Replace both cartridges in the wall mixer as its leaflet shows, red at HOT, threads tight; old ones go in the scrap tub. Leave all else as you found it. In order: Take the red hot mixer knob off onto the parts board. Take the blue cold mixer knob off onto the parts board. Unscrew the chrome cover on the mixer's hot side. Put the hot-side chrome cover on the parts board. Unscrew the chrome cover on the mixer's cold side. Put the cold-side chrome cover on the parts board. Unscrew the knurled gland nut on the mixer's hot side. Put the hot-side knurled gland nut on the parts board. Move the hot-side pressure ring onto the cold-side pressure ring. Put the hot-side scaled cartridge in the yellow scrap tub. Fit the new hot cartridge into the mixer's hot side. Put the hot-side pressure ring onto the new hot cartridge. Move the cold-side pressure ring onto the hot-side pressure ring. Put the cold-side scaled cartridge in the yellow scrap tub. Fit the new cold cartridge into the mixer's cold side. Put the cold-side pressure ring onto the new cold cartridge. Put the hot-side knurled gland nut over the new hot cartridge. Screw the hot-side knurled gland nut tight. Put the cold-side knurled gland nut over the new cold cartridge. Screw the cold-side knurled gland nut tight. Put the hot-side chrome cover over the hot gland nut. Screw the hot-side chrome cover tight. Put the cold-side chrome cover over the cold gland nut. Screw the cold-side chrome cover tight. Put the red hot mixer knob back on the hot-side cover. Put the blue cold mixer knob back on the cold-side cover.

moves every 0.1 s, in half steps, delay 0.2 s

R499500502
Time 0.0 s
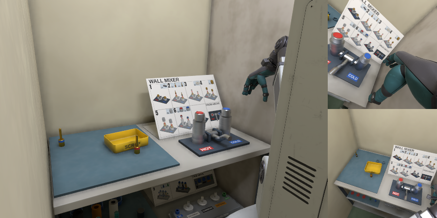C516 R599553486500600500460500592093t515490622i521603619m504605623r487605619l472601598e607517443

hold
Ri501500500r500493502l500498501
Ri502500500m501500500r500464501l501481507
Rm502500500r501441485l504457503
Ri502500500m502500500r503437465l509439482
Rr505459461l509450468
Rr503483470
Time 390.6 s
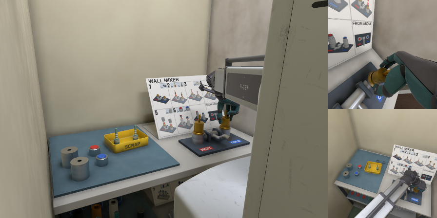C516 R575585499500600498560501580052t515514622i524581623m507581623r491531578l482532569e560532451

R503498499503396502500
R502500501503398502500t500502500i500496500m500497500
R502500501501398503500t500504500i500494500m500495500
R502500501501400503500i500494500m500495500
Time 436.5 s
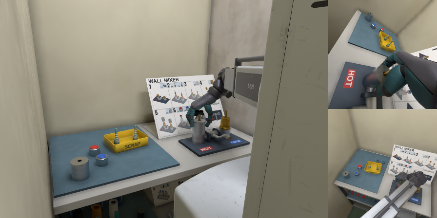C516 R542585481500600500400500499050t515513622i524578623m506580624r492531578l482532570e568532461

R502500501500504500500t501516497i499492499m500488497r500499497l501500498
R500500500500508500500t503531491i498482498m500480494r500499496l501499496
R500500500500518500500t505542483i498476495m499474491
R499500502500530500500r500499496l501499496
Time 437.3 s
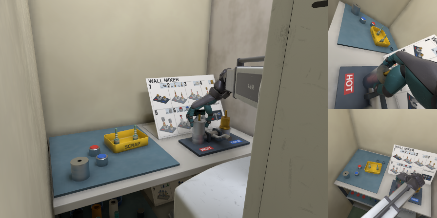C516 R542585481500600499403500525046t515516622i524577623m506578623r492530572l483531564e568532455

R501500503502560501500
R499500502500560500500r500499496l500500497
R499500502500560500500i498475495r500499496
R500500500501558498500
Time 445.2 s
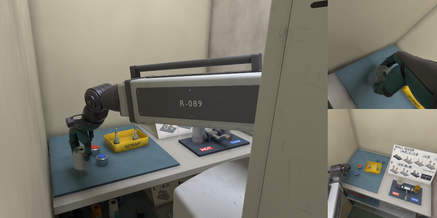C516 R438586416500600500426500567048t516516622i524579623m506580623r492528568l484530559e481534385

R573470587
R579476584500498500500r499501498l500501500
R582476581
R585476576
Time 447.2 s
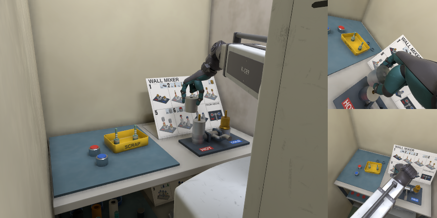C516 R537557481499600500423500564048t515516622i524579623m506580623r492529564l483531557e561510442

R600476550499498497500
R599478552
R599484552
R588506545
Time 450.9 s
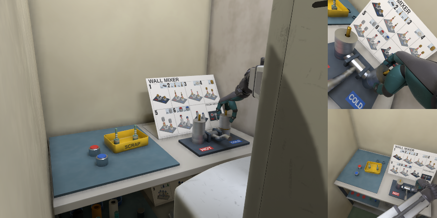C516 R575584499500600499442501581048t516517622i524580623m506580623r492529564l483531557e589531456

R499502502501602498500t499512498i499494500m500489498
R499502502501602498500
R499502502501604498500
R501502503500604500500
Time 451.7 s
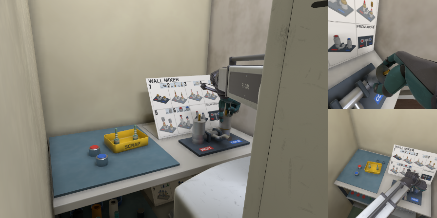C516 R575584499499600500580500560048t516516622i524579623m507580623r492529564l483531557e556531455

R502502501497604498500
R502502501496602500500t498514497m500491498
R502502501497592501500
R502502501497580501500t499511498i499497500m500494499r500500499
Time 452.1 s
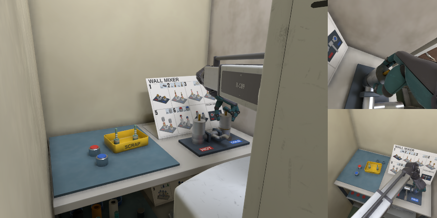C516 R575584499500600501599500489048t516515622i524578623m507579623r492529564l483531557e549531473

R502502501497558501500t500504500i500499500m500498500l501500500
R502502501497536501500t501500500i500501500m499500500r499500500l499500500
Rt501499500m500501500r499500500l499500500
R500502500500500500500t501499500i500501500r500500499l500500501
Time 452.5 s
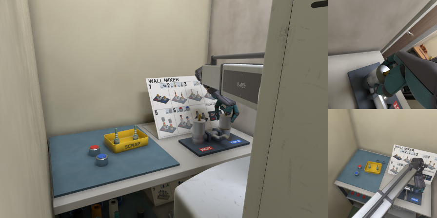C516 R576584499500600500585500448050t515514622i524579623m507580623r492529564l483531556e551532486

R500502500500486500500t501499500i500502500m500501500r501500500l501500500
R500502500500474500500t501497500i500504500m500503500
R499500502500452500500t500493500i500507500m500507500r500500503l500500502
R499500502500432500500t500491499i500508500m500508500r499501507l500499506
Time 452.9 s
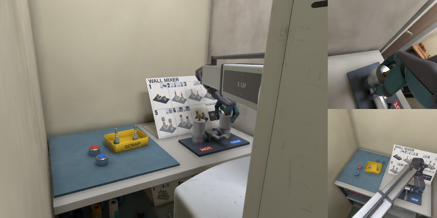C516 R576584499500600500588500452053t516513622i524580623m507581623r492529564l482531556e550532485

R497500501500414500500t499495500r499501506l500501507
R497500501500402500500l500501510
R497500501502396501500r500500505
R498498499502396501500t500501500r500500505l500501504
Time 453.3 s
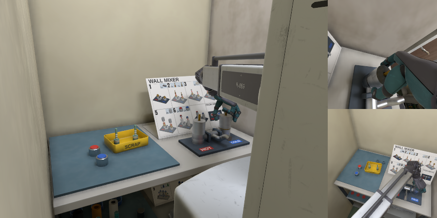C516 R575584500500600499599500511069t515505622i524589623m507589623r492530571l482531563e550532468

R498498499502396501500m499500500r500501504l500501502
R498500499503396499500r500501503l500501502
R498500499503398502500l500501503
R499500497503396502500
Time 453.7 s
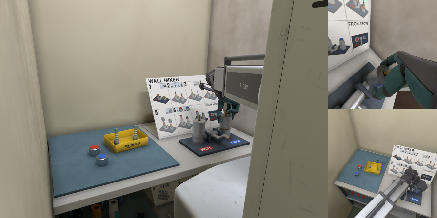C516 R575584499500600498565501576068t515506622i524589623m506589623r492531576l482532568e559531452

R501498498502396501500
R502498501502396501500t500501500m500498500
R502500501501396503500t500505500i500497500m500495500
R502500501502398504500
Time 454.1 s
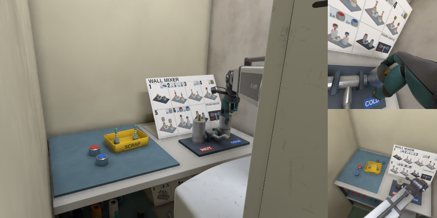C516 R575584499501600498495502600068t515506622i524589623m506589623r492531578l482533570e576531447

R501498503502408504500i500496500m500495500
R501498503501420503500t500502500i500495500m500495500
R501500503499440502500i500495500m500495500
R502500501499462502500t500502500i500495500m500495500
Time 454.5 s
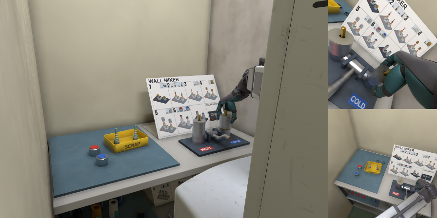C516 R575584499501600500435501576058t515511622i524585623m506583623r492531578l482533570e589531456

Rt500503500i500495500m501500500
R497500501499500502500t500503500i500499500
R499500502499514502500t500503500i500501500
R500500500500526500500t500504500i500501500
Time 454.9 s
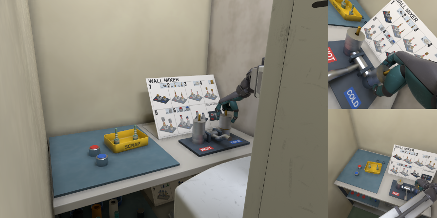C516 R575584499500600500423500564052t515514622i524581623m506582623r492531578l482533570e592531460

R499500502500548500500t500502500i500498500m500497500
R497500501500568500500t500508499i499494500m499494499r500500497l501499498
R497500501500586500500t501513498i499491500m499491499r500499496l501499496
R499500502500598500500t502514497m499492498r500499496l502499496
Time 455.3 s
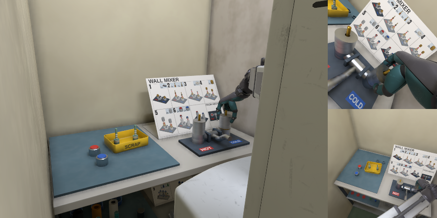C516 R575584499500600499442501581051t515515622i524581623m507582623r492531578l482533570e589531456

R498500503501602498500i499492499m500491498r500499496l502500496
R498502503501604498500t501513497i499492499r500499496l502500496
R498500503501604498500r500499496l501499496
R499500502499604497500r500499496l500499496
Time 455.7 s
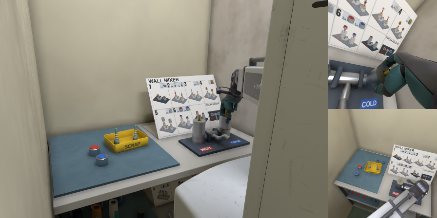C516 R575584499499600499517501598048t515516622i524579623m506580623r492530573l483532564e572531447

R501500503499604497500t501514498r500499496l500499496
R501500503499604497500r500499496
R501500503499604497500i499493500r500499496l501500497
R501500503499604497500
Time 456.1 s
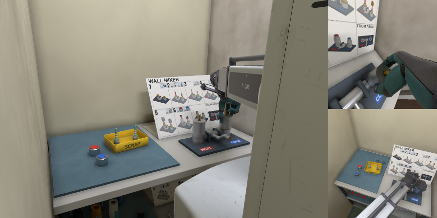C516 R575584499499600500580501560048t515516622i524579623m506580623r492529568l483530559e556531455

R501500503498604499500m500493499r500500497
R502502504498604499500
R503500502497594498500
R502500501496582500500t501511498i499495500m500495499
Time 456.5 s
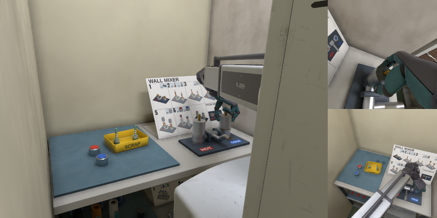C516 R575584499500600501600501490048t514516622i524579623m506580623r492528566l484531557e549532473

R502500501497560501500t501504500i500499500m500498500r500500499
R502500501497538501500t501500500i500501500m500501500r500500501
R502500501497518501500t501499500
Ri500501500m500501500
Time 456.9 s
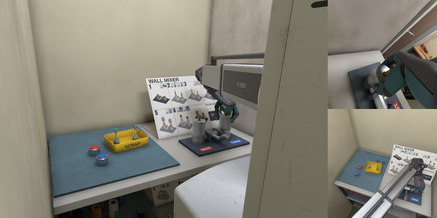C516 R576584499500600500585500448050t514514622i524579623m506580623r493528566l484531557e551532486

Rt501499500i500502500m500501500
Rt501497500i500504500m500503500r500500499
Rt501493500i500507500m500507500r500500503l499500502
Rt501492500i500508500m500507500r499500504l499500508
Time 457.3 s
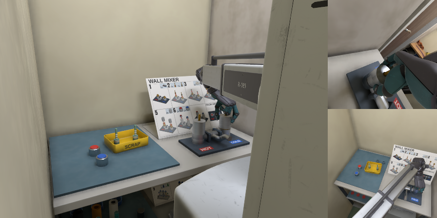C516 R576584499500600500584500446054t515513622i524581623m506582623r493528567l484531557e551532487

R500500500500498500500t500495500r499502507l499500507
R500500500500496500500r499501504l499501507
R499500502500488500500m500501500r500501503l500501504
R499500502500478500500r500501503
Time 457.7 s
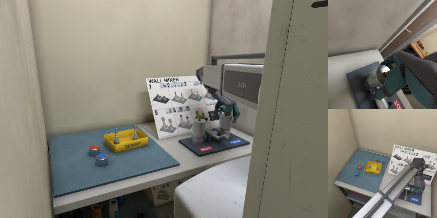C516 R576584499500600500584500446068t515506622i524589623m506588623r492529572l483530563e551532487

R497500501500460500500r500501503l500501502
R498500499501440498500l500501502
R497500501503418499500r500501502l500501502
R497500501502404501500l500501504
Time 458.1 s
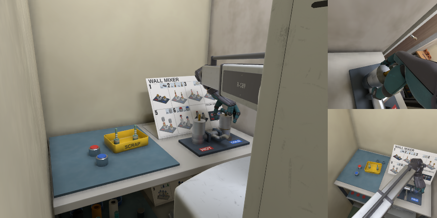C516 R575584499500600499596500472068t515506622i524589623m506589623r492530576l482532567e549532479

R498500499500398500500l500501502
R498500499501396498500l500500502
R498500499503398499500
R498500499502398501500
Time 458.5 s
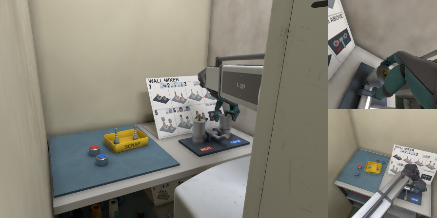C516 R575584499500600499594500534068t515506622i524589623m506589623r492531578l482532569e551532465

R498500499502396501500l500500501
R500500500502396501500
R503500499503396502500
R503500499502396504500t500501500i500501500m500499500
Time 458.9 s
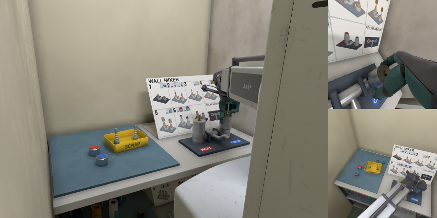C516 R575584499501600498537501593068t515506622i524589623m506589623r492531578l482532570e566531448

R503498499501398503500t500505500i500497500m500496500
R502498501501398503500m500495500
R502500501501404503500i500495500m500495500
R501500503501414503500t500503500i500495500m500495500
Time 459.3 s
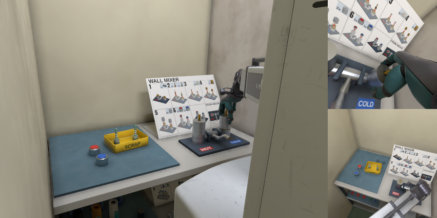C516 R575584499501600499465501594062t515509622i524587623m506586623r492531578l482532570e583531450

R499500502501434503500i500494500m500495500
R500500500501456503500t500502500i500494500m500495500
R500500500499478502500t500502500i500494500m500495500
R499500502497496501500t500503500i500499500m500500499
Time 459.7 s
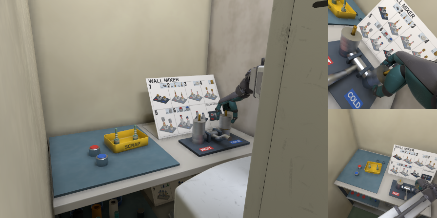C516 R575584499501600501425500566054t515512622i524581623m506581623r492531578l482532570e592532459

R500500500497512501500t500503500m500501500
R500500500499522502500t500504500m500501500
R499500502500540500500i499497500m500496500
R499500502500562500500t501509499i499493500m500492499r500499497l501500497
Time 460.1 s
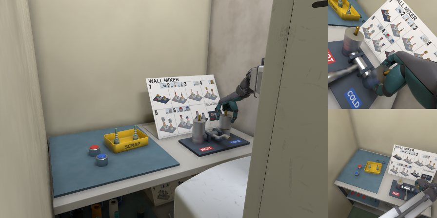C516 R575584499500600500428500569052t515515622i524581623m506582623r492531578l482532570e591532458

R497500501500582500500t502514497i499491499m500490498r500499496l502499496
R499502502500594500500r500499496
R497502501501602498500t501514497i499491499r500499496l502499496
R497500501501604498500r500499496l501499496
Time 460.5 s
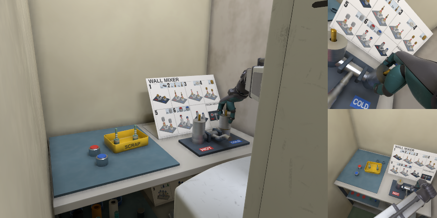C516 R575584499500600499466501594048t515516622i524579623m507580623r492530575l483531567e585531451

R498500503501604498500r500499496
R498500503499602497500m499490499r500499496l501499496
R499500502499604497500r500499496
R501502503499604497500
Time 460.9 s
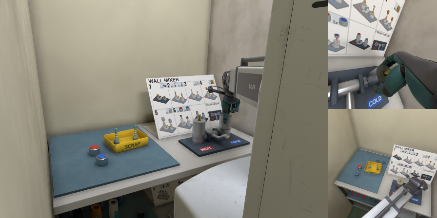C516 R575584499499600499547501588048t514516622i524579623m506580623r492529571l484530562e564531448

R501502503499604497500t502514498m500491498r500499496l500500498
R501500503498604499500
R501502503498606499500
R501502503498604499500t501515497i499493500r500500497l500501499
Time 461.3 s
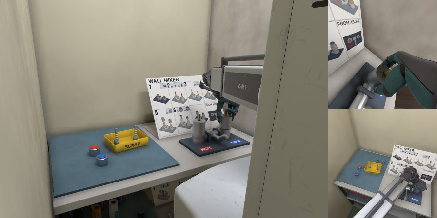C516 R575584499499600501595501532048t515516622i524578623m506579623r492528567l483530559e552532462

R502500501498596499500
R502500501497586501500t501514498i500494500m500493499
R502500501496566500500t501506499i500497499m500497499r499500500
R501500503497544501500t501500500i500500499m500501500r500500501l500499501
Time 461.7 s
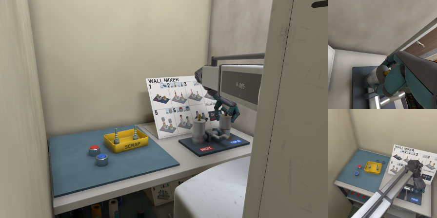C516 R575584499500600501594501465048t515515622i524578623m506579623r492528565l483530557e549532480

R499500502497522501500t500499500i500501500
R500500500498506499500
R500500500500490500500t501499500i500501500m500501500
R499500502500478500500t501498500i500502500m500502500
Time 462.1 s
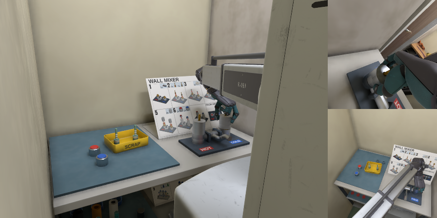C516 R576584499500600500585500447051t514514622i524580623m506581623r493528567l483529558e551532486

R499500502500460500500t500494500i500506500m500505500r500500502l500500502
R499500502500438500500t500492500i500508501m500508500r499502505l500501505
R498500499500418500500t500494500i500507500r499501505l499503507
R497500501500406500500m500504500l500502508
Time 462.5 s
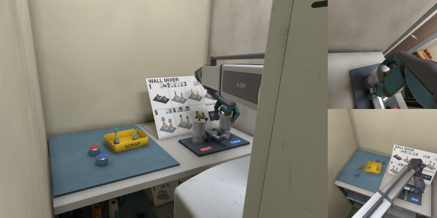C516 R575584500500600500594500466058t515510622i524583623m506584623r493528568l483529559e549532482

R497500501500398500500r500501503l500501505
R498500499503396499500r500501503l500500504
R498500499503396499500r500501503l500501504
R498500499502396501500r500501503l500501502
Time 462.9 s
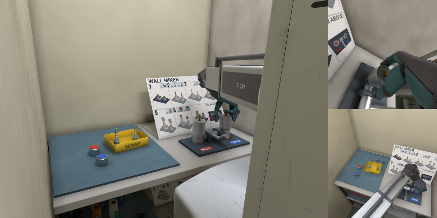C516 R575584500500600499591500542068t515506622i524589623m506589623r492530574l482531567e552532460

R498500499502396501500l500501502
R501500498502398501500r499501502l500501502
R501500498502398501500
R501500498502396501500t500501500i500501500m500499500
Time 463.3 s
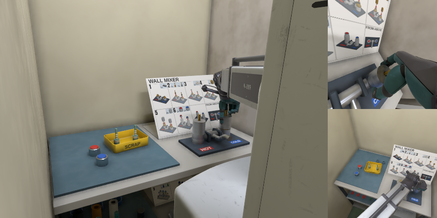C516 R575585499501600498537501593068t515505622i524589623m506589623r492531577l482532570e566532448

R502498501502396504500t500505500i500498500m500496500
R502498501501398503500t500506500i500497500m500495500
R502500501501404503500i500496500m500495500
R500500500501414503500i500495500m500495500
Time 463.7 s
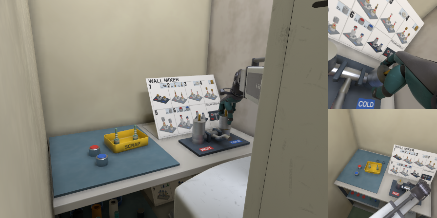C516 R575584499502600499465501594063t515509622i524587623m506586623r491531579l481533570e582531450

R499500502500434504500i500495500m500495500
R501500503498456503500t500501500i500495500m500495500
R499500502499476502500t500502500i500495500m500495500
R500500500t500503500i500495500m500499500
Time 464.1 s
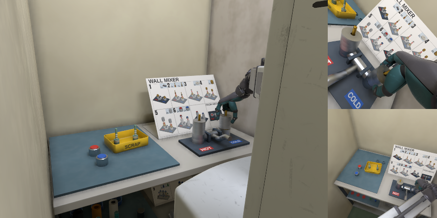C516 R575584499501600500427500568055t515512622i524582623m506581623r491531579l481533570e590532457

Rt500504500i500495500m500501500
Rt500504500i499500500
Rt500501500i499499500m500498500
R500500500500502500500t500506499i499496500m500494499r500500498l501500499
R499500502500504500500t501511498i499492500m500491499r501499496l502499496
R499500502500512500500t501514497i499490499m500490498
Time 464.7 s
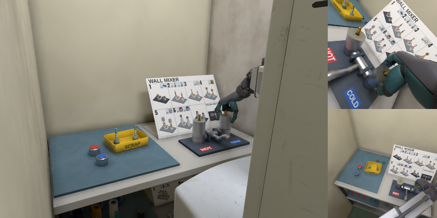C516 R575584499500600500422500563051t515514622i524580623m506581623r491531579l481533570e592532460

R500500500500522500500r500499496l502499496
R500500500500540500500t501515497r500499496l502499496
R499500502500562500500r500499496
R499500502500582500500m500491498r500499496l501499496
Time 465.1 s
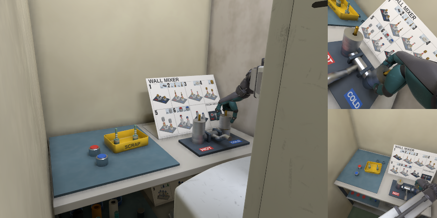C516 R575584499500600500428500569048t515516622i524579623m506579623r492530575l483531566e591532458

R499500502500596500500r500499496l501499496
R497500501500602500500
R497500501501602498500r500499496l500500497
R499502502501604498500
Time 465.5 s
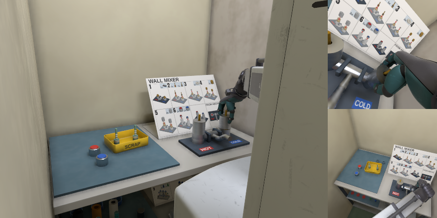C516 R575584499500600499475501597048t515516622i524579623m506579623r492529571l484530561e581532449

R499502502499604497500t501513498r500499496
R499500502498604499500
R499502502498604499500r500500496l500501499
R501502503499604497500
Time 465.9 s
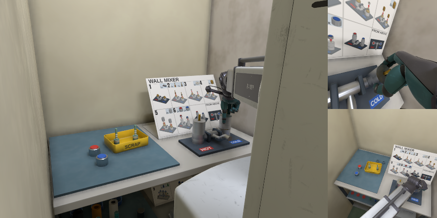C516 R575584499499600500555501583048t515516622i524579623m506580623r492528567l483530558e560532451

R501502503499604497500
R499502502498604499500
R500502500497604501500
R502502501497598501500
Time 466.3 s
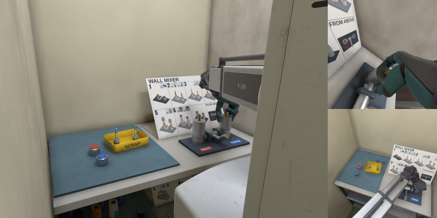C516 R575584499500600501597500523048t515515622i524578623m506579623r492528565l483531557e550532467

R500500500498586499500t500513498i499493500m500492499
R500500500497566498500t500506499i500497500m500497499
R499500502497544501500t500501500i500501500m500501500r500500501
R499500502497522501500t500499500r500500501
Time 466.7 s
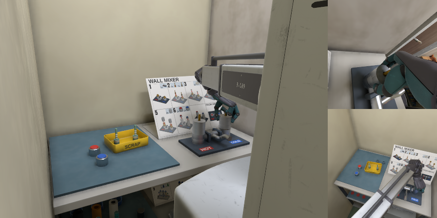C516 R575584499500600501591500459048t516515622i524578623m506579623r492528565l483531557e550532483

R500500500499504502500i500501500m500501500r500500499
R500502500500490500500t500499500r500500499
R499500502500478500500t500498500i500502500m500502500
R499500502500460500500t500494500i500506500m500505500r500500502l500500502
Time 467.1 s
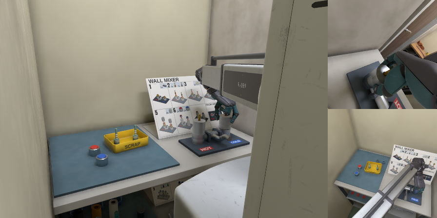C516 R575584499500600500585500447052t515514622i524580623m506581623r492528566l483531557e551532486

R499500502500438500500t500492500i500508500m500508500r500500503l499501505
R497500501500418500500t500494500r499502507l500500506
R497500501500404500500r499502506l500501509
R498500499503398499500i499501500r499501505l500500505
